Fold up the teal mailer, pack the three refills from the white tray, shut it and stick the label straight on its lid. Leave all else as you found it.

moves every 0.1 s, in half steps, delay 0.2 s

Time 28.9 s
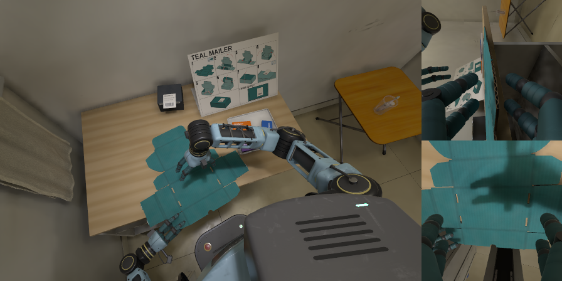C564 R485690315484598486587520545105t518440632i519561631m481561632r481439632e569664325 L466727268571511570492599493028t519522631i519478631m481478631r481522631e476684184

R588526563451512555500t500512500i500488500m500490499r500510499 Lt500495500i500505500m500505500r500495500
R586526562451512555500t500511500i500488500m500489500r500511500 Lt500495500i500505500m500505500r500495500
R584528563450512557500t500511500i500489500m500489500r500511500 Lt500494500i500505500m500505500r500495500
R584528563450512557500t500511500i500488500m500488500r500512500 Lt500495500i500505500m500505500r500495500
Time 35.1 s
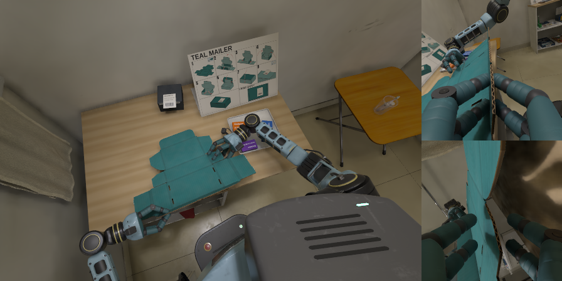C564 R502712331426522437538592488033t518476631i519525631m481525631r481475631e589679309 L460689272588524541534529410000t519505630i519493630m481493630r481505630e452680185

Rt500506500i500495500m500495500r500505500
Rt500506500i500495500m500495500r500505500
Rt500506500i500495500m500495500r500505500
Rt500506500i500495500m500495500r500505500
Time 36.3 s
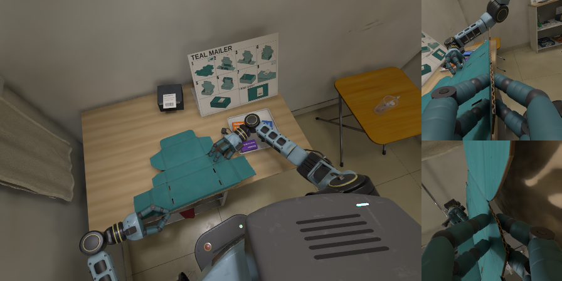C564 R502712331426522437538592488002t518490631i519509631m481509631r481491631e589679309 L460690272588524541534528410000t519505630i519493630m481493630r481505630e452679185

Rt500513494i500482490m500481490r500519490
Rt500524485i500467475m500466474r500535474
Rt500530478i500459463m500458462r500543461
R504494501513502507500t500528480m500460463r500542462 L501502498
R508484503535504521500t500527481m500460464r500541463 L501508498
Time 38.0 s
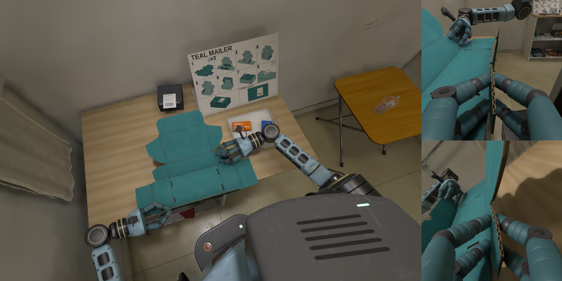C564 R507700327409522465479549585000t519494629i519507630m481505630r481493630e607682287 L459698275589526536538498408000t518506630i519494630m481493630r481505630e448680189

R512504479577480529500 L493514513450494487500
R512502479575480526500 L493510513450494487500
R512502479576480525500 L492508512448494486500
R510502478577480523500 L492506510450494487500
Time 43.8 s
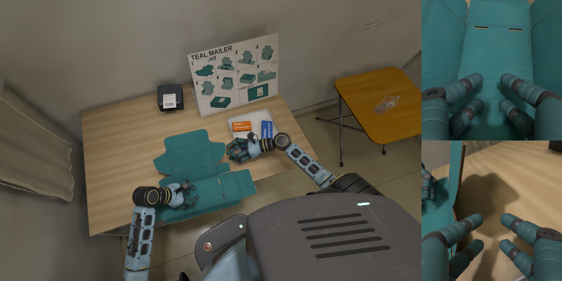C564 R519716340408540497507524597020t519483631i519518632m481518631r481482631e613681280 L479720294558579519532499405020t518518631i519482631m481482631r481518631e445683208

hold
hold
Lm500500501r500501501
hold
R497498501
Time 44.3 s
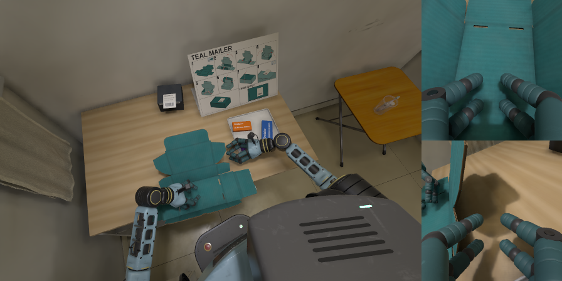C564 R519716340408540497507524597020t519483631i519518632m481518631r481482631e613681280 L479721294558579520532500405020t518518631i519482631m481482631r481518631e445683208

Lr500501501
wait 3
R470508489t500502499i500494498m500496499r500505498
R445514476t500509497i500483494m500485495r500516494 Lr500502501
R441514458501500503500t500503499i500493497m500494498r500507497
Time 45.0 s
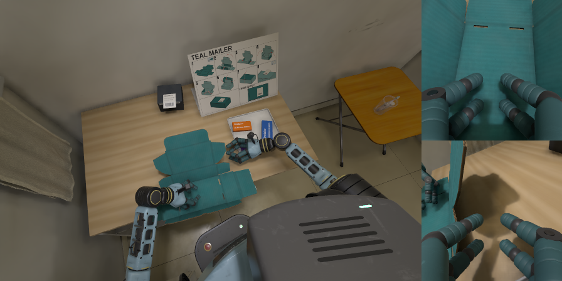C564 R518716340408540497507524597019t519483631i519517631m481517631r481482631e612681280 L479721294558579520532500405020t518518631i519482631m481482631r481518631e445684208

R458508445501502504500t500510496i500484493m500484493r500517493
R487502430501502509500t500497502i500507503m500506503r500494503
R503498418502504513500r500490505
R513494415502504513500r500487505 Lm500499502r500501502
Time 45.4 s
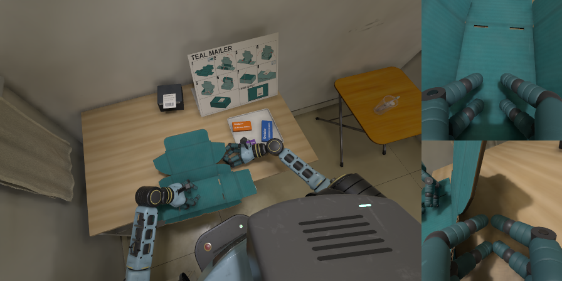C564 R511718332408538497507524597000t519490628i519505627m481508628r481494627e610682276 L479721295558579520532500405020t518518631i519482631m481483631r481518631e445683208

R513490415500504511500r500490503
R501488420t500498501
R487486428t500498501r500498500
R469488438t500497501i500501500 Lm500499501r500502501
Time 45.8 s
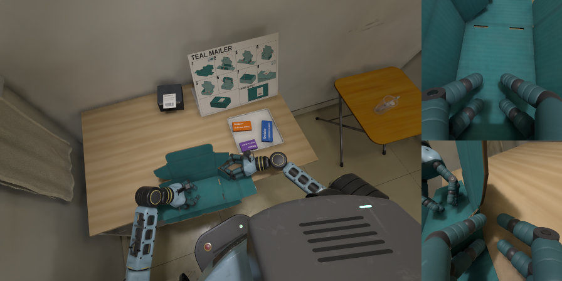C564 R512716319405533500508524597012t519487630i519514631m481515631r481483632e614680264 L479720294557579520532500405020t518518631i519482631m481482631r481518631e445683208

R455490448r500501500
R446496462t500494502r500503499
R444498472499498502500
R452500479t500499500i500494499 Lm500497501
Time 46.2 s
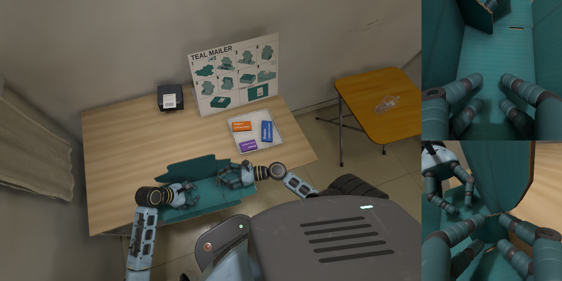C564 R508715311405532500508524597020t519484631i519520632m481515631r481483632e613679259 L479720294557580520532500405020t518518631i519482631m481483631r481517631e445683208

R473502486502498501500t500502500i500490499
R523504495508496503500i500486498 Lr500503501
R575506503513496505500t500502500i500482497 L502512501m500495501r500504501
R609508502522488510500i500481496 Li500499501r500504502
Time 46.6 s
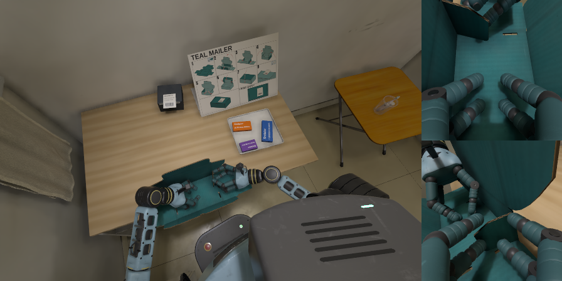C564 R504714309405531501508523597026t519484632i519526633m481515631r481485631e612680258 L479721294557580520532500405019t518518631i519483631m481484631r481517631e445683207

R623506494530476512500i500495499 Lm500494502r500504502
R613508474541458516500i500502500 Lm500494502
R599508454551444518500i500505501 Lm500494502r500505502
R584508430552446514500 Lm500493502
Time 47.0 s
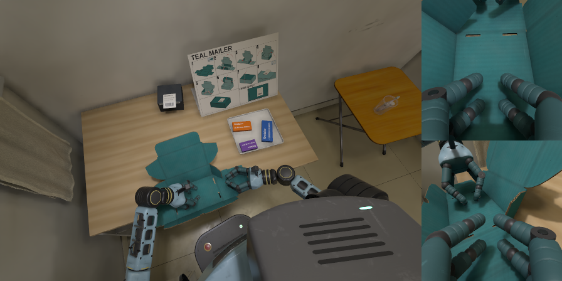C564 R521716307403526494497509600010t519485632i519511630m481515631r481485631e619674255 L479721294558579519532500405020t518518631i519482631m481484631r481517631e445684208

R572510411549454506500
R554510394539472497500 Lr500506502
R535510387531486490500i500501500 Lm500492502
R498506404522496491500
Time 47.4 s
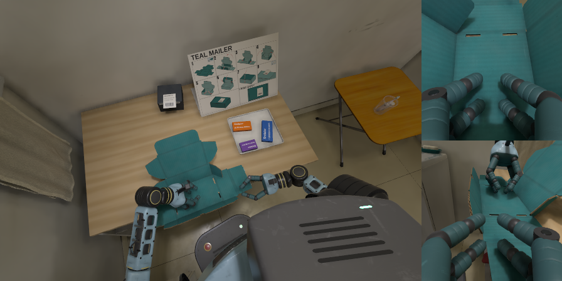C564 R533717294406525477472482594013t519485632i519514631m481515631r481485631e624668251 L479721294558579519532500405020t518518631i519482632m481484631r481517631e445683208

R462504434 Lm500491502
R444500478504498501500
R442498516498496506500 Lr500507503
R451496549496494511500 Lm500491503r500508503
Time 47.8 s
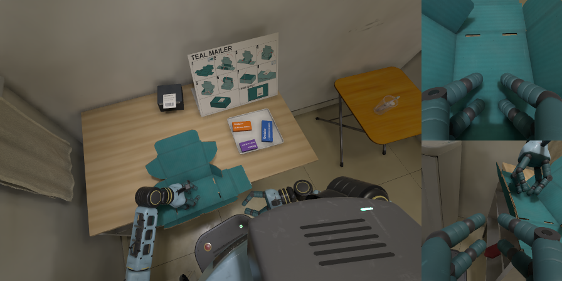C564 R531718281407531478470474592014t519485632i519515631m481515631r481485631e625663243 L479721294558579519532500405020t518518631i519482632m481483630r481516630e445684208

R457494568495494513500 Lm500490503
R457490574496492511500 Lr500508503
R452486570498490506500
R445486559500484500500i500502501 Lr500509503
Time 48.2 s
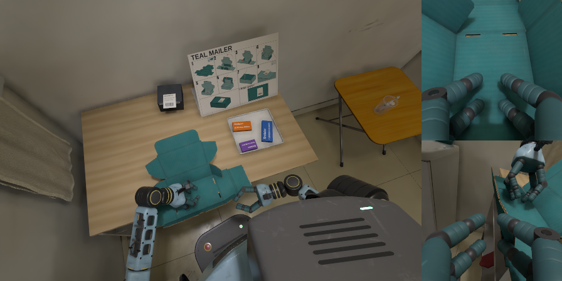C564 R523717290406524474468474591013t519485632i519514631m481515631r481485631e620672251 L479721294557579519532500405020t518518631i519482632m481483631r481517631e445683208

R439486546501480496500
R437490529502476494500i500504501
R436490514502476494500
R437494499502480494500i500502500 Lm500490502r500510502
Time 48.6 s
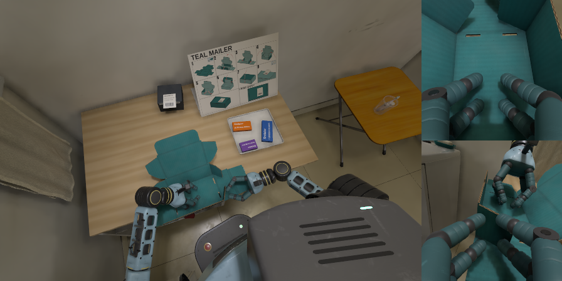C564 R514715297410525465459474587013t519485632i519514631m481514631r481485631e615679264 L479721294557580519532500405020t518518631i519482632m481483631r481517631e445683208

R441494492500486494500t500500499i500499500
R462486493493498489500i500499500 Lr500510503
R487468500486512485500 Lm500489503
R514442509474530472500e539478480
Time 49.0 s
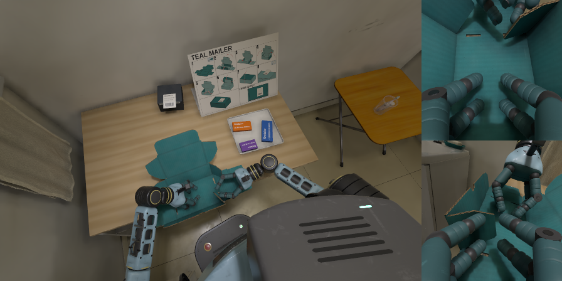C564 R506714297414528457450476583014t519485631i519515631m481515631r481485631e610683272 L479721294558579519532500405020t518518631i519482632m481483631r481518631e445683208

R528424516466542465500
R527436514472538471500 Lr500510503
hold
R505484504
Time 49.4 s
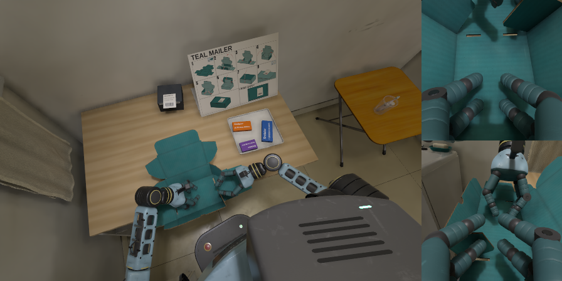C564 R508704299413537468464496593015t519485631i519515631m481515631r481485631e616679269 L479721294558579519532500405020t518518631i519482632m481482631r481517631e445683208

hold
hold
Lr500511503
R496502499499500497500 L503508499
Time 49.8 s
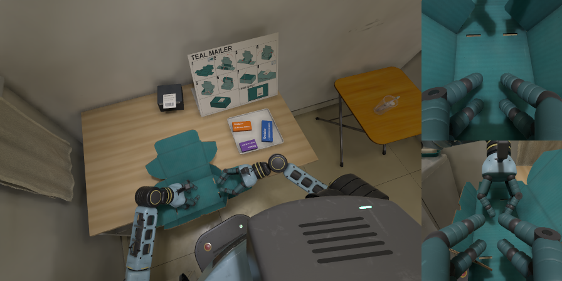C564 R509702299412538471468500595015t519485631i519515631m481515631r481485631e617678268 L479721294558579519532500405020t518518631i519482632m481482631r481517631e445683208

R475506498504498482500 L501484498501500496500
R448510497511498463500 L495454496502500494500
R427512498519498447500 L477422492505500485500
R416514498521500440500 L453404482508500477500m500505499r500496499
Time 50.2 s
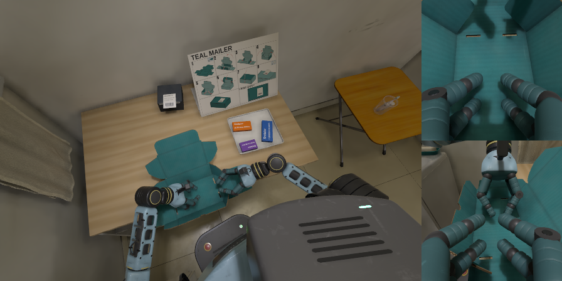C564 R506704299416545470467501595015t519485631i519515631m481515631r481485631e615680271 L479719294558579520532500405020t518518631i519482632m481475633r481525633e445683208

R417534494522502442500 L421416466511500470500m500508498r500492498e475482468
R424558492520502450500 L394440452512500466500r500491497
R441572488515502463500 L380474437513502462500m500505498
R459574490510502476500 L380500424515502458500r500497499
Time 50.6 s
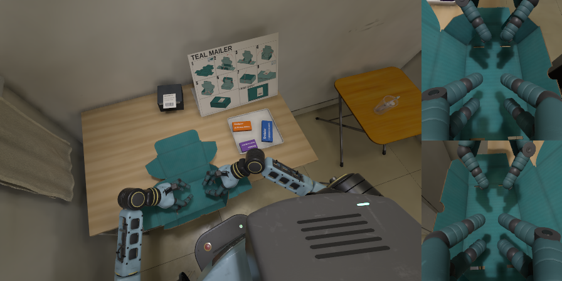C564 R493709299434571477468501595015t519485631i519515631m481515631r481485631e599687283 L469705291568569523532500405020t518518631i519482632m481479632r481521632e441681203

R479562493 L391526411517502457500
R493550495 L405542401519500458500
R501532498 L436552393527500465500
L468554385534502476500
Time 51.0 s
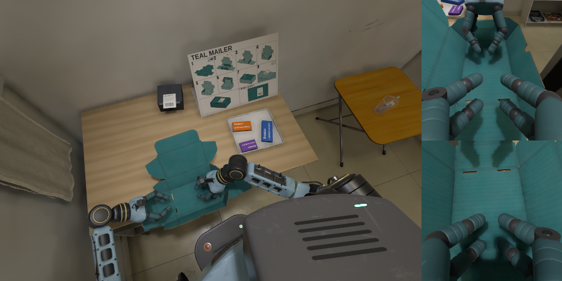C564 R488720298442579480468500595015t519485631i519515631m481515631r481485631e592688284 L451707278582550528532500405020t518518631i519482632m481482631r481518631e440678194

L502556380543502487500
L526552382546504497500
Rr500499501 L530538409535502502500
Rm500501501 L523522447
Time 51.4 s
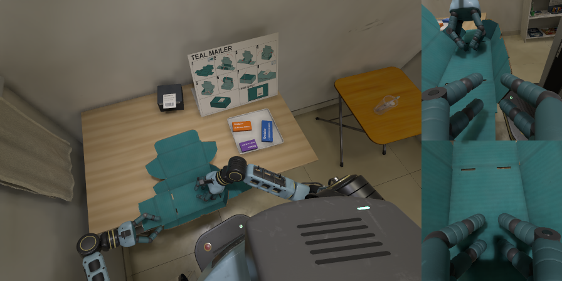C564 R488720297441579481469499595015t519485631i519515631m481515630r481485630e592688283 L448715260587534536532517407020t518518631i519482632m481482631r481518631e447677183

hold
Rr500499502
hold
Rr500498502
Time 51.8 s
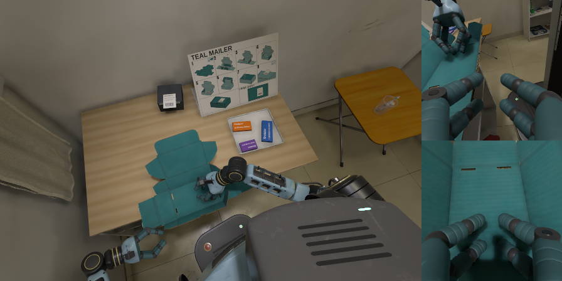C564 R488720297441579481469499595015t519485631i519515631m481515631r481486630e592688283 L451718253587532538531526408020t518518631i519482632m481482631r481518631e451676178

Rm500500501
hold
Rr500497502 L501500504
hold
Rm500500501
Rr500496502
hold
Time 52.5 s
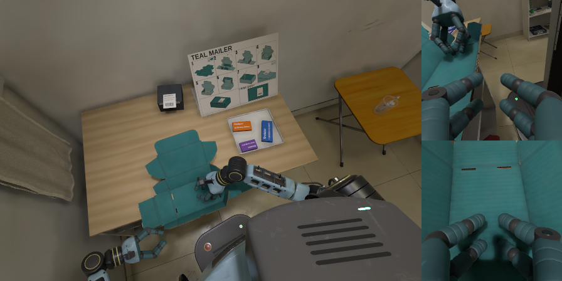C564 R488720297441579481469499595015t519485631i519515631m481515631r481486631e592688284 L451718253587532538531525408020t518518631i519482632m481482631r481518631e451676179

L499500502
hold
Rr500496502 L508500501500498500500t500498499i500505498m500503499r500496498
L524502498502492501500t500488496i500520492m500518493r500481493
Rr500495502 L531502496502490501500t500497499i500507498m500505499r500494498
L527500497t500487495i500521490m500521491r500479491
Rm500501502 Lt500501501i500499501m500500501r500501501
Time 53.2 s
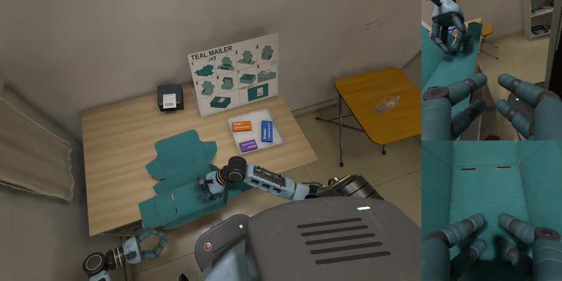C564 R488720297441579481469499595015t519485631i519515631m481515631r481486631e592688284 L453718253586532541534526409001t518511629i519493628m481491628r481507628e454676177

Lt500491497i500512495m500513495r500488495
Lt500505503i500489505m500493504r500509504
Rm500501501r500495502 Li500490504m500493503
L501500504r500508503
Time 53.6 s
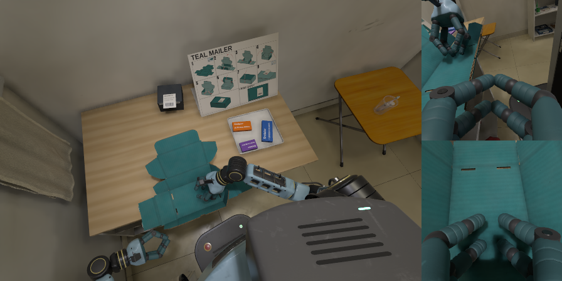C564 R488720298441579481469499595015t519485631i519515631m481514631r481485631e592688284 L455718253585532542535526410000t518509629i519496627m481493628r481506628e456676175

Rm500502501 L512500519501500496500
L523498538502502494500
L516496558503502491500
L500494572505504487500
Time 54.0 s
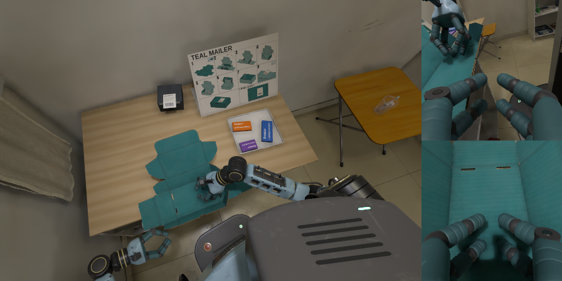C564 R488720298441579481469499595015t519485631i519515631m481514631r481485631e592688284 L456718255585530542535526410011t518514631i519487631m481487631r481514631e456677177

Rm500502501r500494502 L487492580505506487500
L485490584503508491500
L494486583501512496500
L508484579499516502500i500498501
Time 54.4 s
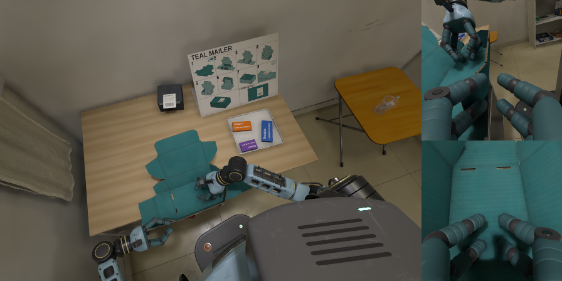C564 R488720298441579481469499595015t519485631i519515631m481515631r481485631e592688283 L456717266589523540534526410010t518514631i519488630m481487631r481514631e452681187

L522486569498522506500i500497501
L534488561497524508500i500496502
Rm500503501 L544492549498522506500
Rr500494503 L550496539498518506500i500499500
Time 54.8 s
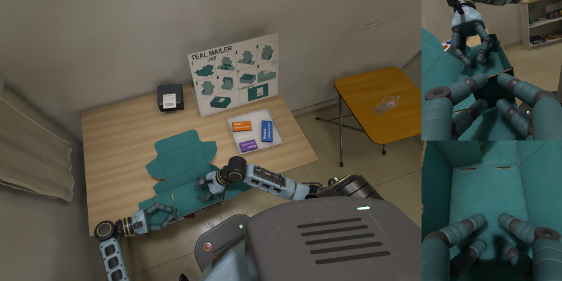C564 R488720298441579481469499595015t519485631i519515631m481514631r481485631e592688284 L458715277592525530524526406012t518514631i519486631m481487631r481514631e447683199

L544498526497512503500
L525500513497506501500i500501499
Rr500493503 L475502493496490494500
L425504478491474488500
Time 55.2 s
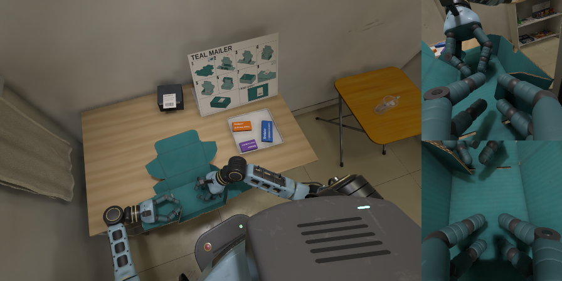C564 R488720297441579481469500595015t519485631i519515631m481515631r481486631e592688284 L465714282594527522515525404012t518514631i519486631m481487631r481514631e447684204

L392506475483458483500
L384508487475448481500
L392508513463438479500
Rr500492503 L401508540452432479500
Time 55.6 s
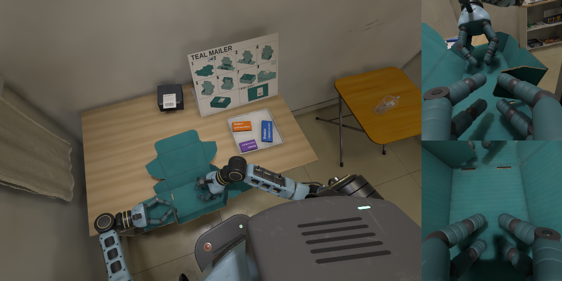C564 R488720297442579481468500595015t519485631i519515631m481515631r481486631e592688284 L451715280590522537534516407011t518514631i519486631m481486631r481514631e445683201

L414504565446438483500
Rm500503501 L423502587449450488500
Rr500491503 L434498608456468497500
L447496621463484504500
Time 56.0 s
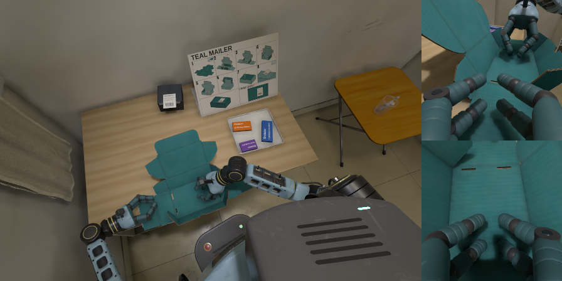C564 R488720297442579481469500595015t519485631i519515631m481515631r481486631e592688284 L436716288577527558562489422011t518514631i519486631m481486631r481514631e443682202

L479500614472494507500
L514504592480498508500
L543510553490498505500
L557510518497498501500
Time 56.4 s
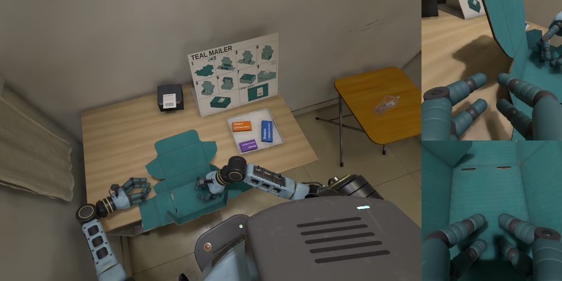C564 R488720298442579481468500595015t519485631i519515631m481515631r481486631e592688284 L431716306573538557567477429011t518514631i519486631m481486631r481514631e438680216

L557506477504498495500
Rr500491503 L550500448507498492500
L545496431510496491500
Rr500490503 L545492425510496491500
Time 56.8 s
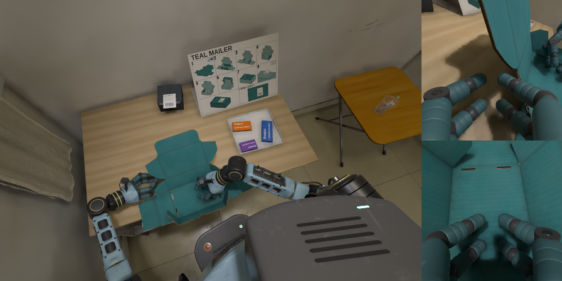C564 R488720298442579481468500595015t519485631i519515631m481515631r481486631e592688284 L439717305573537558568476430011t518514631i519486631m481486631r481513631e442682212

L549490432507498492500
L555488445
L562488462
Rm500504502 L567488479t500502501
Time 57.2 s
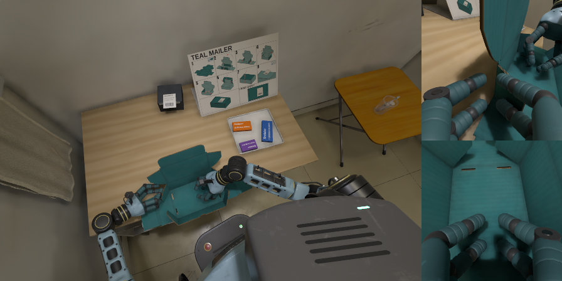C564 R488720298442579481468500595015t519485631i519515631m481515631r481485631e592688284 L447716294573532561568476431010t518512630i519486631m481486631r481514631e448684199

L565492497t500503501
L562496511t500503501
L553500519
L545500518502504501500t501500500
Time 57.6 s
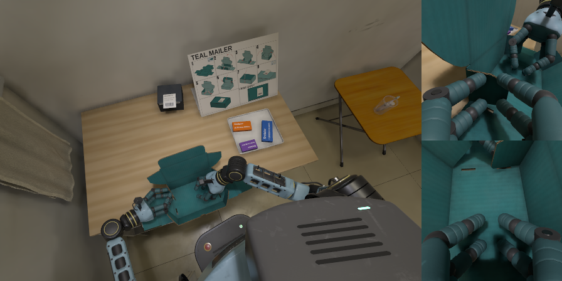C564 R488720298442579481468500595015t519485631i519515631m481515631r481485631e592688284 L456714292573531561568476430012t518514631i519486631m481486631r481513631e453684194

Rr500490503 L521482505509522510500t500499500i500500501
Rm500505502 L497454490521544520500
L471436475527558526500
L454436463529562525500
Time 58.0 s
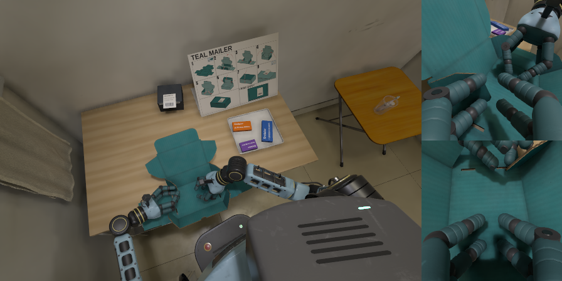C564 R488720298441579481469499595015t519485631i519515631m481514631r481485631e592688284 L461712293577532555562482423012t519514631i519486631m481486631r481514631e452684195

Rr500489503 L433462449525548513500
L420498438519532500500
L426550444514516490500
Rm500506502 L444588459509506486500
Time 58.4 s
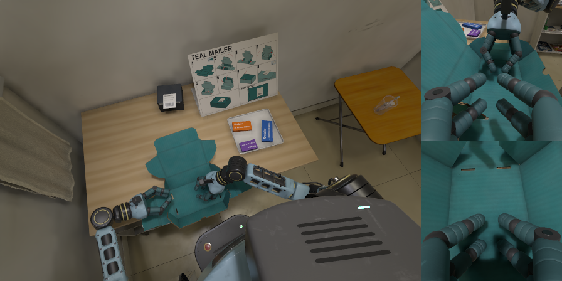C564 R488720298441579481469500595015t519485631i519515631m481514631r481485631e592688284 L453705286587533536539499408012t518514631i519486632m481486631r481514631e442680199

L469584479507502487500
L486554491
L497524497
L501508498
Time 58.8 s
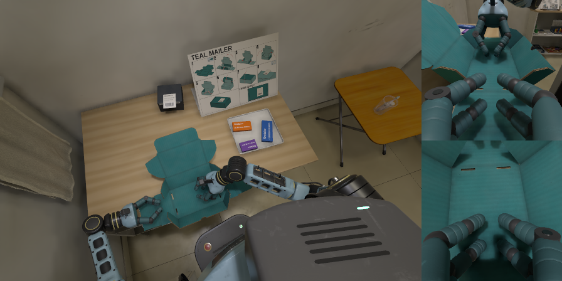C564 R488720298442579481469500595015t519485631i519515631m481514631r481485631e592688284 L445716281590525535536501407012t518514631i519486632m481486631r481514631e441681203

hold
Rm500507502
hold
Lt500501500
Lt500511502i500490502m500489503r500511503
Lt500537503i500463503m500463504r500537504
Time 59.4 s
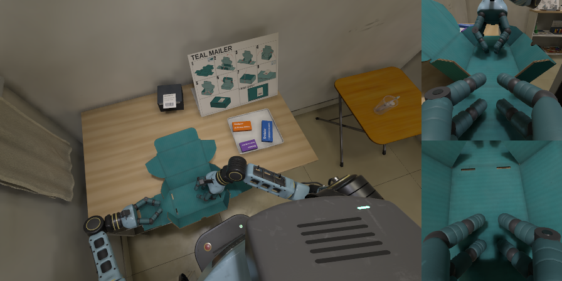C564 R488720298441579481469500595015t519485631i519515631m481514631r481485631e592688284 L445717280590525535536501407012t518514631i519486632m481486631r481514631e441681204

Lt500559495i500436492m500437493r500563493
Rm500507502 Lt500563483i500434482m500434483r500566483
Lt500548478i500448477m500448477r500552477
Rm500508502
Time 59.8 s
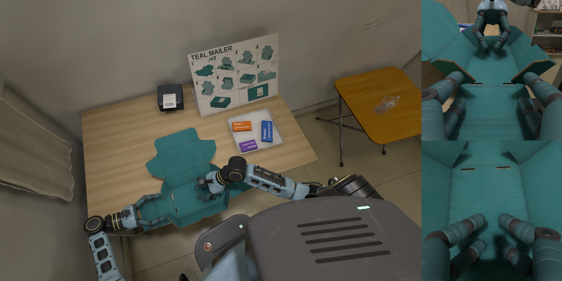C564 R488720298441579481469500595015t519485631i519515631m481514631r481485631e592688284 L445717280590525535536501407112t518568630i519434630m481435631r481565631e441681204

hold
Rr500488503
L501498504496500499500
Rr500488504 L505484521474496483500
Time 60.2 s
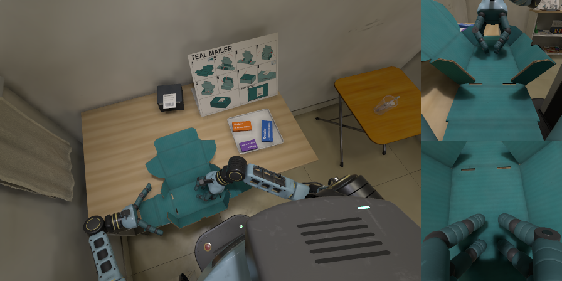C564 R488720298442579481469500595015t519485631i519515631m481515631r481485631e592688284 L445717280590525535536501407112t518594613i519406613m481409615r481594613e441681204

L508468543447494464500
L510452561425490448500
L514446569417490441500
Rr500487504 L519448566422492443500
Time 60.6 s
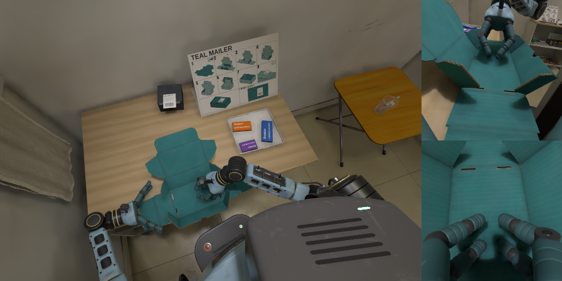C564 R488720297442579481469500595015t519485631i519515631m481515631r481486631e592688284 L446712286593518532537468413112t518594613i519405613m481408615r481594613e440681209

L529458561432494451500
L542472551452498462500
L554484540473502476500
L555498519497506490500
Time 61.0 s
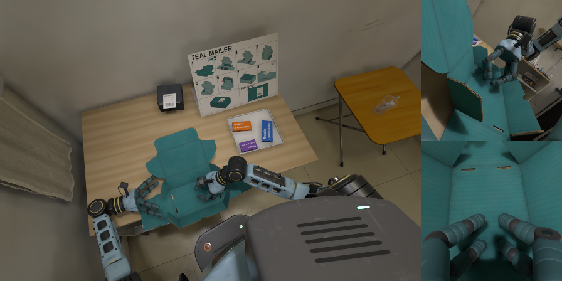C564 R488720298442579481468500595015t519485631i519515631m481515631r481486631e592688284 L450706295595505531527434430112t518594613i519405613m481408615r481594613e440681218

Rm500508503 L547508499516510502500
Rr500486504 L536516477531514513500
L525520460542518519500
L517528451548520527500e487494470
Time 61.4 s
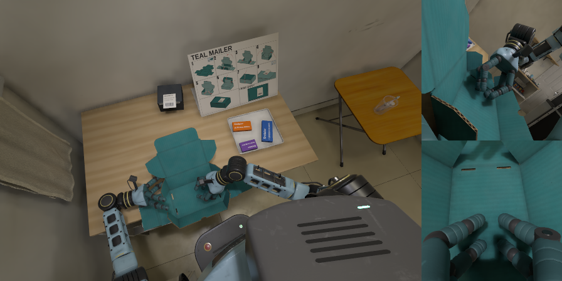C564 R488720298442579481469500595015t519485631i519515631m481515631r481485631e592688284 L458706296596502527522435427112t518594613i519405613m481408615r481594613e443683219

L511534451551520531500e483490469
L508540454553520536500i500501501
L504544459552520539500
L502548463551518541500
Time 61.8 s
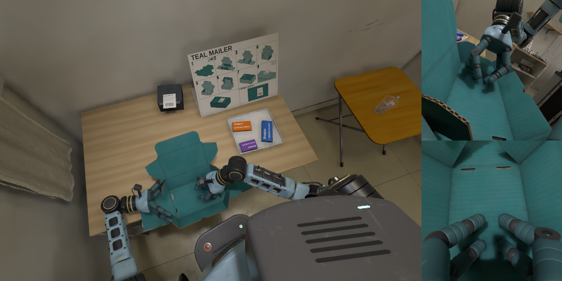C564 R488720298442579481469500595015t519485631i519515631m481515631r481485631e592688284 L460711288598511519521461410112t518594613i519405612m481408615r481594613e441682215

L506546466549514541500
L509538475542502536500
Rm500509503 L513526488532490528500i500502502
L515516499523480519500i500503503
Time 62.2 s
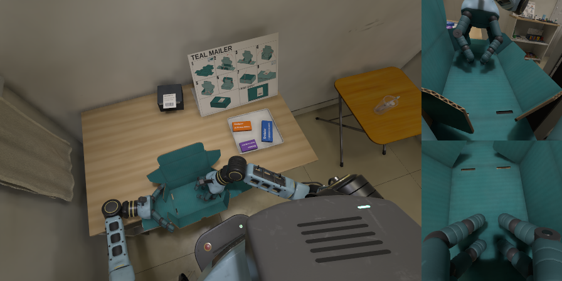C564 R488720298442579481469500595015t519485631i519515631m481515631r481485631e592688284 L460719283595527517520492402112t518594613i519404611m481408615r481594613e441681209

L516508508516474508500
L515500518510476491500i500504503
L510496525502482475500i500504503
Rr500486504 L507494524499490474500
